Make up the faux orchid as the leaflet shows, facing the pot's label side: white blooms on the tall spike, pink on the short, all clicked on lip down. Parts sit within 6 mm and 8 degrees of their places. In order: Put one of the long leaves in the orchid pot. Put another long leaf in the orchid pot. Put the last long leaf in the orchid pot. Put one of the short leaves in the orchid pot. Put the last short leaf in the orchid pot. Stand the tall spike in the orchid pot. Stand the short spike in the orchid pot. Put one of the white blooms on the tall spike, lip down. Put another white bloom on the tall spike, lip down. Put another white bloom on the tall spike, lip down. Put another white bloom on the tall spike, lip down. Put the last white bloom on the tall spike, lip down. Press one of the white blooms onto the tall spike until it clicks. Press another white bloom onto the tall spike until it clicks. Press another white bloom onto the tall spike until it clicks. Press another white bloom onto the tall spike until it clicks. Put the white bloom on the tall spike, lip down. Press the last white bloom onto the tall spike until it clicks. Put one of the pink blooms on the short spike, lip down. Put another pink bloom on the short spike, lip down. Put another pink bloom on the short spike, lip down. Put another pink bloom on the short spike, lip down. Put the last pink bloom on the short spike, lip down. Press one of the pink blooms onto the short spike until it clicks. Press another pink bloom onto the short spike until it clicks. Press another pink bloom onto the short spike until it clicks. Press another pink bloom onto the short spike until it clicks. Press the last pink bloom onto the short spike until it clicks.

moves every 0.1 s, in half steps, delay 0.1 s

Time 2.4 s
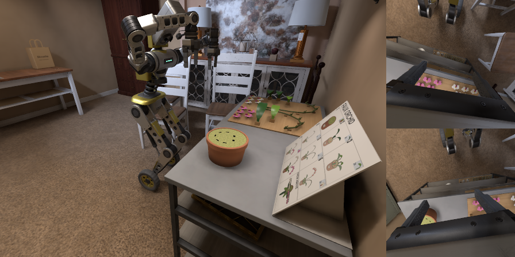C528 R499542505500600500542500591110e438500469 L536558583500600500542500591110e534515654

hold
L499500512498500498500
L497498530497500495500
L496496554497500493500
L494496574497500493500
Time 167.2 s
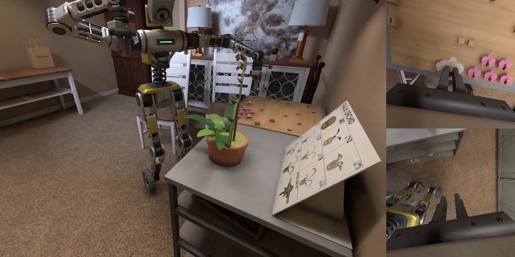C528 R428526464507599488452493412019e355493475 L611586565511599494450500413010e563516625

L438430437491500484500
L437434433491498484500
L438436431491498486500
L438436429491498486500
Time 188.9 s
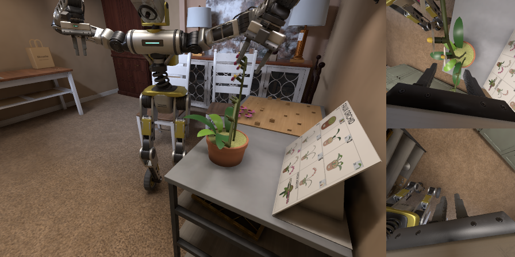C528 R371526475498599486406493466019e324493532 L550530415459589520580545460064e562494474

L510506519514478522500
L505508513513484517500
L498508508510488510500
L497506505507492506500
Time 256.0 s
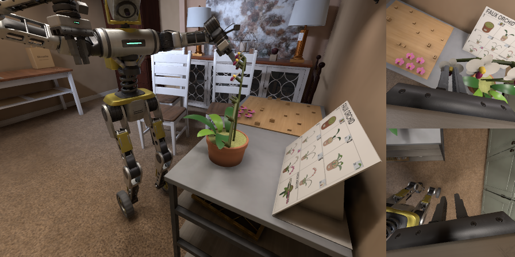C528 R410526406509599489467493406019e336493406 L556538475561577481471499404010e534507556

hold
hold
hold
L500500500500500500516
hold
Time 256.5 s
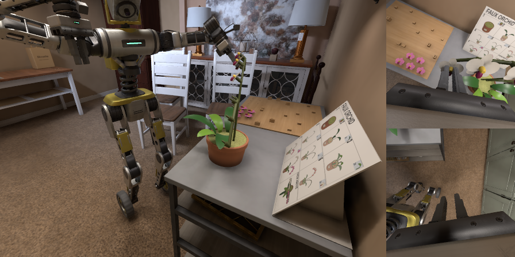C528 R410526406509599489467493406019e336493406 L556538475561577481471499404010e534507556

hold
hold
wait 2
L485480505
L472462508500504502538
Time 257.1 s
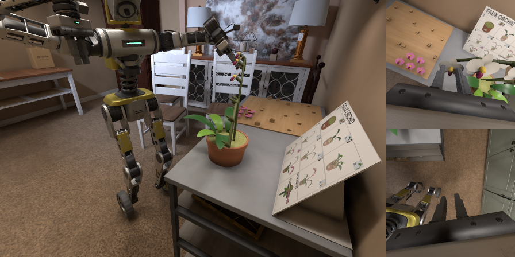C528 R410526406509599489467493406019e336493406 L556537475561577481471499404026e534506556

L474458506496514507500
L487466505495526513500
L499470504490532516500
L507472504488534516500
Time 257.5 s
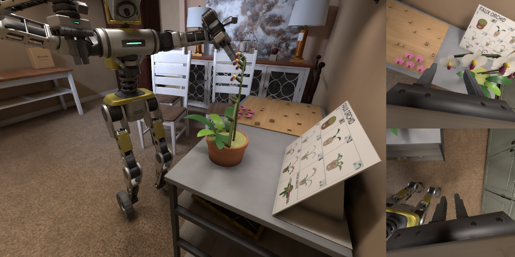C528 R410526406509599489467493406019e336493406 L551529476553580471459494409064e532506562

L513476505488534516500
L517480506489534514500
L519484506487534513500
L520486504485536513500
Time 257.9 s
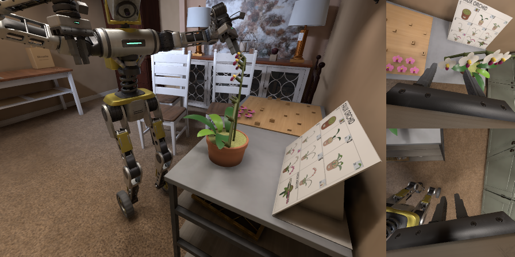C528 R410526406509599489467493406019e336493406 L554524477534582453439481423064e529508570

L519490506485536511500
L519494506485534511500
L519500508485534511500
L519502508484534509500
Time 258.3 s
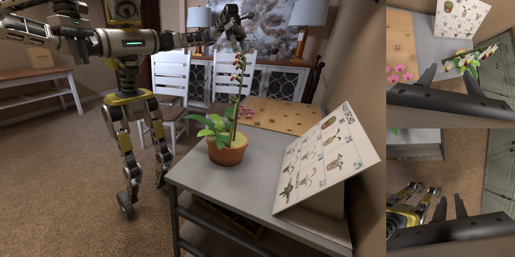C528 R410526406509599489467493406019e336493406 L558522479512578438424467444064e527510574

L518508510484534509500
L518512510483534511500
L516516510483534511500
L516520510482534508500
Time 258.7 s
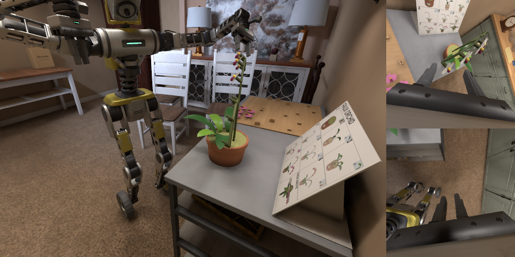C528 R410526406509599489467493406019e336493406 L562524481490569429416455469064e527511574

L514524509480534508500
L512526509479532510500e512502476
L511528507479532510500e513502468
L509528504480530508500
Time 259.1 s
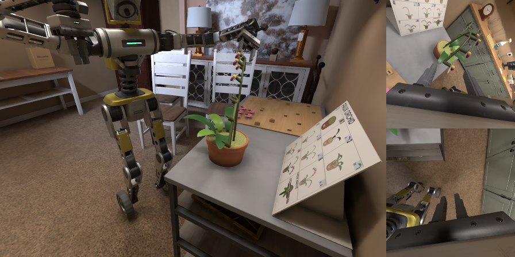C528 R410526406509599489467493406019e336492406 L565529483467557425415447497064e530512569

L504526501480526508500
L500522498482522508500
L497514495487516505500
L495508495491512502500
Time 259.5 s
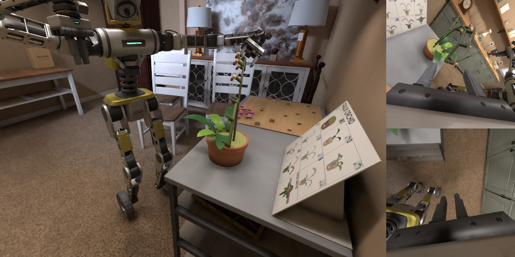C528 R410526406509599489467493406019e336493406 L566534483450544425420443520064e533515562

L497504497496506501500
hold
hold
L493508486500500500500
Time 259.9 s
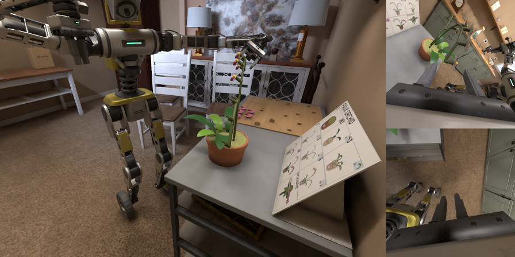C528 R410526406509599489467493406019e336492406 L565535482447541426422443525064e533515560

L484516472
L476520462500502500500
L475518464
L480516471
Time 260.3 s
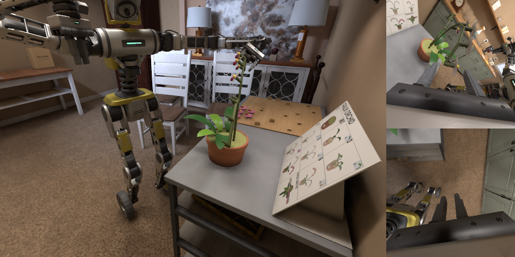C528 R410526406509599489467493406019e336492406 L562538476446541426422443526064e533516560

L486512480500500500460
L492506488500500500460
L499502494500500500460
L501504494500500500460
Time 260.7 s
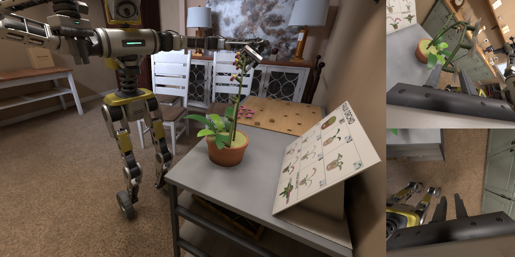C528 R410526407509599489467493406019e336492406 L559540473446541426422443526042e533517559

L501504496500500500460
L499504496500500500460
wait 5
L498504498502500500522
hold
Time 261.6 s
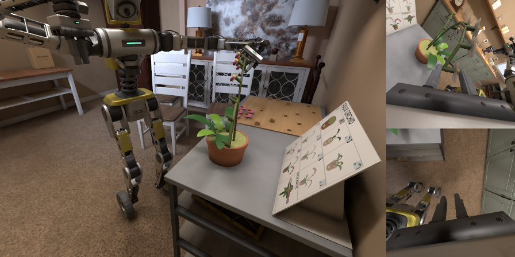C528 R410526407509599489467493406019e336493406 L559540473446541426422443526042e533517559

hold
hold
hold
hold
L503500503
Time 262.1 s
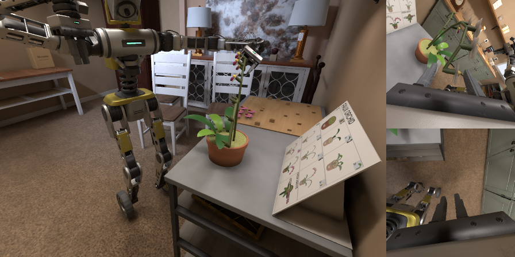C528 R410526406509599489467493406019e336493406 L559540472446541426422443525064e533517559

L513490517
L525482534500500500462
L537480553506496499500
L541486565516494500500
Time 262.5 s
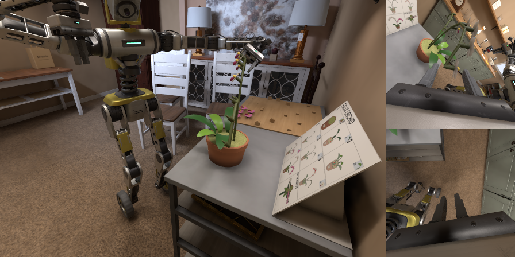C528 R410526406509599489467493406019e336492406 L565537481448544427421442522026e533516560

L538510568525488499500
L532536567531484499500
L527558563533480497500
L523568561532478495500
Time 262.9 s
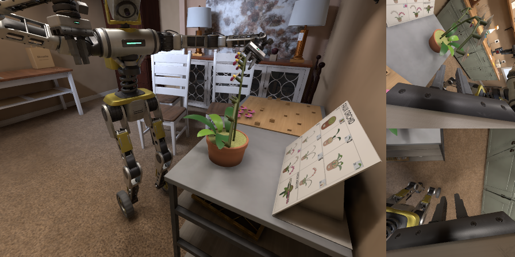C528 R410526406509599489467493406019e336492406 L572545495457560432419441499026e532515564

L522574558530478494500
L520576558530478494500
L520576558531476497500
L519572560531476497500
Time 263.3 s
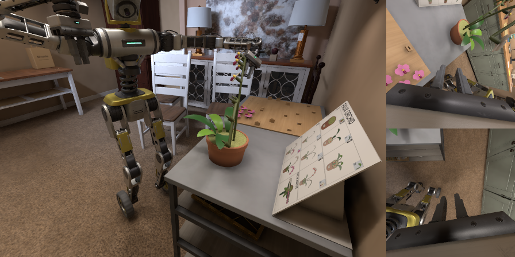C528 R410526406509599489467493406019e336493406 L576560506469574440419446476026e529515571

L519570560530476496500
L521568562530476496500
L520568564531476499500
L520566564531476499500
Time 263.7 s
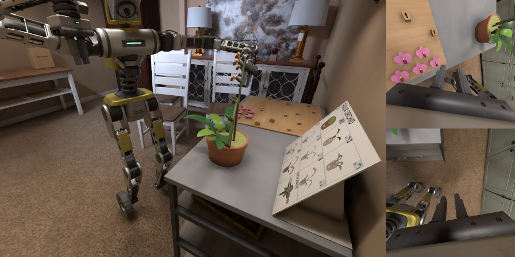C528 R410526406509599489467493406019e336493406 L580574519480586453425456451026e527516574

L520564564531478497500
L522560564531478497500
L520560566531478497500
L520562564532478495500
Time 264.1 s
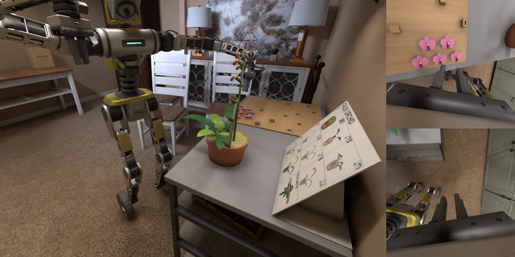C528 R410526406509599489467493406019e336493406 L585588533488595472434471430026e527517574

L519562562532478495500
L517564559530480492500e509506486
L516564549526480492500e510508484
L511558535523482491500e510508484
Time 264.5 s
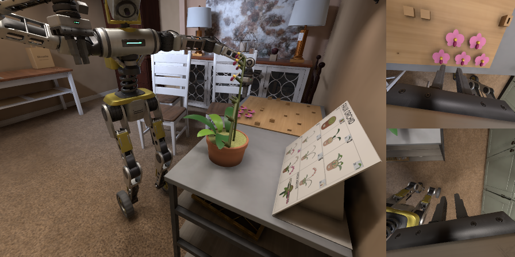C528 R410526406509599489467493406019e336492406 L589601545496600492445491417026e528519571

L505548522516486493500e507510485
L504534509510492494500e505508489
L501520504e501508496
hold
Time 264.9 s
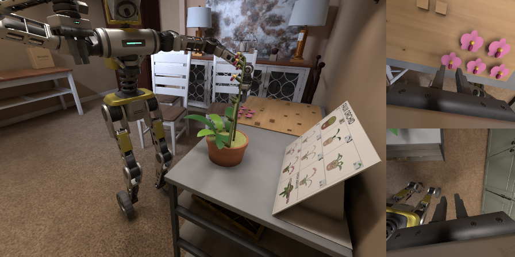C528 R410526406509599489467493406019e336493406 L590609548500600500451500413026e529521569

hold
hold
L502522500
L502542498
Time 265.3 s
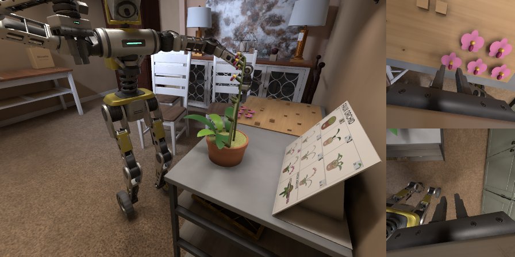C528 R410526406509599489467493406019e336493406 L590611548500600500451500413026e529522568

L502544498
L500534500
L500518500
L500506500
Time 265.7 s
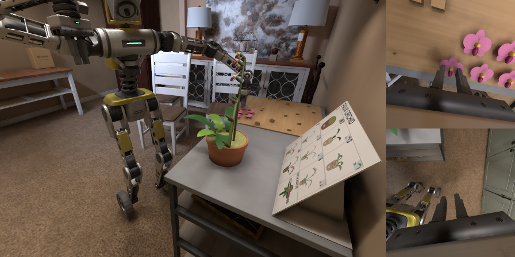C528 R410526406509599489467493406019e336493406 L590618548500600500451500413026e531526564

hold
L500500500500500500474
hold
hold
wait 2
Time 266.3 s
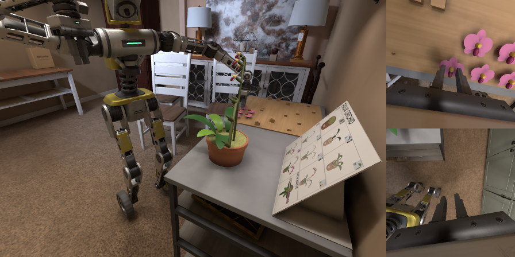C528 R410526406509599489467493406019e336493406 L590618548500600500451500413011e531526564

hold
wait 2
L500476500
L497452497
L482428488498498498500
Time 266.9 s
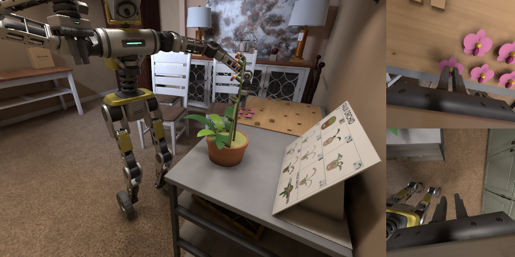C528 R410526406509599489467493406019e336493406 L590613548500600500451500413010e530523567

L464418476497496495500
L449418462495494493500
L442424450495492495500
L439432441495492495500
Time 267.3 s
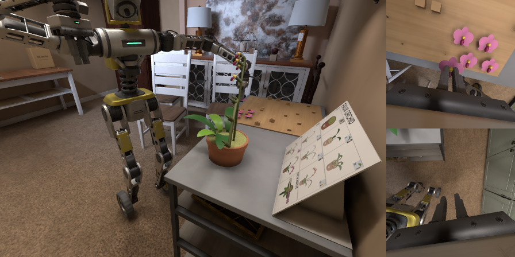C528 R410526406509599489467493406019e336493406 L582598542505600498454500411010e522516581

L439436435493490494500
L440440431494490492500
L442444428494490490500
L443448424494492490500
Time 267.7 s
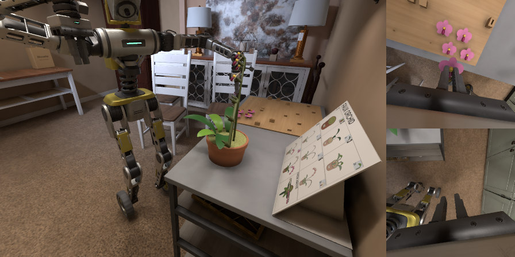C528 R410526406509599489467493406019e336492406 L569585528511599494460499408010e518514586

L446450420494492490500
L449452417494492488500
L449454415494490488500
L450458413495492487500
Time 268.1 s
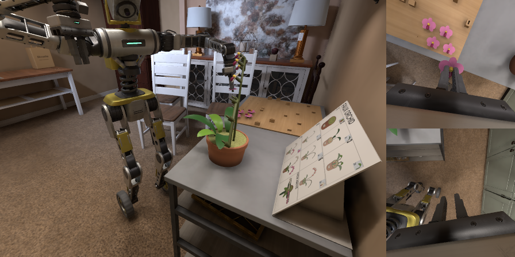C528 R410526406509599489467493406019e336492406 L556573508521597490467498406010e522514582

L452460411495492487500
Re500500500 L455462410495492485500e542494433
L457464408495494485500e543490419
L460464405494494482500e541488409
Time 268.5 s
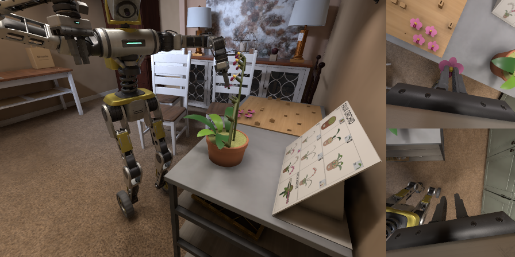C528 R410526406509599489467493406019e336493406 L547565492532594489471498404010e530513568

L460468405496494483500e538490396
L460470403496496483500e531486390
L460472403496498483500
L463474401496498481500
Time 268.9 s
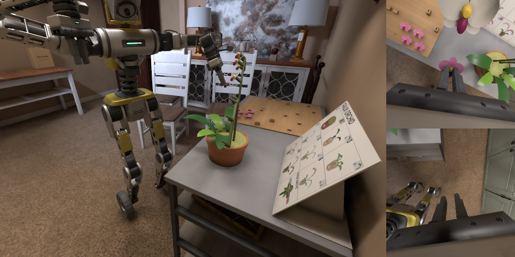C528 R410526406509599489467493406019e336493406 L538558471544589487474498403010e536510544

L463476399496498481500
L463480399494498480500
L465482400495500478500
L466486398497502479500
